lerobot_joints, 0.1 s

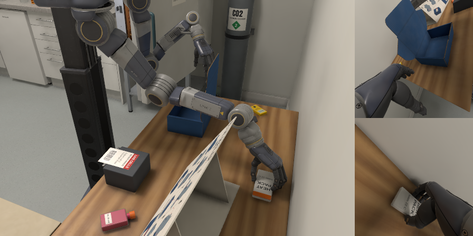R joints -8 43 39 49 -36 -47 -6, 652 -343 818, -6 -24 -97, 97 -25 0, 53, tips 15 13 124, 21 80 125, 4 82 125, -12 75 122, -27 77 109. L joints 32 10 0 114 40 -112 -63, 372 254 938, 0 0 -100, -63 78 0, 96, tips 15 9 124, 21 -102 126, 4 -102 126, -13 -102 122, -28 -101 104. Torso joints 641. Base. Camera 490 -1038 1507, -15 82 -56, 98 18 -1
{"right_j1.pos": -8.3, "right_j2.pos": 42.8, "right_j3.pos": 38.7, "right_j4.pos": 48.9, "right_j5.pos": -35.7, "right_j6.pos": -47.0, "right_j7.pos": -5.9, "right_grip.pos": 56, "right_thumb_x.pos": 15.4, "right_thumb_y.pos": 12.6, "right_thumb_z.pos": 124.1, "right_index_x.pos": 21.0, "right_index_y.pos": 80.5, "right_index_z.pos": 125.1, "right_middle_x.pos": 3.9, "right_middle_y.pos": 81.6, "right_middle_z.pos": 125.1, "right_ring_x.pos": -12.2, "right_ring_y.pos": 75.3, "right_ring_z.pos": 121.7, "right_little_x.pos": -27.4, "right_little_y.pos": 76.8, "right_little_z.pos": 109.1, "left_j1.pos": 31.5, "left_j2.pos": 9.8, "left_j3.pos": 0.2, "left_j4.pos": 113.9, "left_j5.pos": 40.3, "left_j6.pos": -112.3, "left_j7.pos": -63.4, "left_grip.pos": 100, "left_thumb_x.pos": 14.6, "left_thumb_y.pos": 8.6, "left_thumb_z.pos": 124.1, "left_index_x.pos": 21.4, "left_index_y.pos": -101.7, "left_index_z.pos": 125.6, "left_middle_x.pos": 3.8, "left_middle_y.pos": -102.5, "left_middle_z.pos": 125.6, "left_ring_x.pos": -12.7, "left_ring_y.pos": -102.4, "left_ring_z.pos": 121.6, "left_little_x.pos": -27.6, "left_little_y.pos": -100.9, "left_little_z.pos": 104.2, "t1.pos": 641.2, "forward.pos": 0.0, "left.pos": 0.0, "turn_left.pos": 0.0}

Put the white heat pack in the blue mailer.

{"right_j1.pos": -8.2, "right_j2.pos": 42.8, "right_j3.pos": 38.7, "right_j4.pos": 48.9, "right_j5.pos": -35.7, "right_j6.pos": -47.0, "right_j7.pos": -5.9, "right_grip.pos": 40, "right_thumb_x.pos": 16.2, "right_thumb_y.pos": 27.3, "right_thumb_z.pos": 122.3, "right_index_x.pos": 20.3, "right_index_y.pos": 70.1, "right_index_z.pos": 124.1, "right_middle_x.pos": 4.0, "right_middle_y.pos": 76.7, "right_middle_z.pos": 124.4, "right_ring_x.pos": -12.2, "right_ring_y.pos": 74.1, "right_ring_z.pos": 121.7, "right_little_x.pos": -27.4, "right_little_y.pos": 75.7, "right_little_z.pos": 109.1, "left_j1.pos": 31.5, "left_j2.pos": 9.8, "left_j3.pos": 0.2, "left_j4.pos": 113.9, "left_j5.pos": 40.3, "left_j6.pos": -112.3, "left_j7.pos": -63.4, "left_grip.pos": 100, "left_thumb_x.pos": 14.6, "left_thumb_y.pos": 8.5, "left_thumb_z.pos": 124.2, "left_index_x.pos": 21.4, "left_index_y.pos": -101.7, "left_index_z.pos": 125.6, "left_middle_x.pos": 3.2, "left_middle_y.pos": -102.9, "left_middle_z.pos": 125.9, "left_ring_x.pos": -12.7, "left_ring_y.pos": -102.6, "left_ring_z.pos": 121.5, "left_little_x.pos": -27.8, "left_little_y.pos": -102.2, "left_little_z.pos": 103.8, "t1.pos": 641.2, "forward.pos": 0.1, "left.pos": 0.1, "turn_left.pos": 0.0}
